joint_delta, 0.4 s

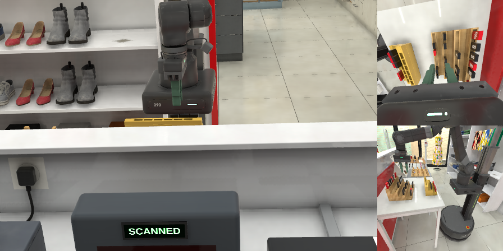R joints -13 44 61 0 75 -76, 655 70 235, -1 0 -100, 100 -1 -1, 26. Torso joints 475. Base. Camera 2020 252 751, -91 -10 -40, -9 99 -5

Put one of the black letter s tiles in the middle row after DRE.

R502641274499579503500 B500500500
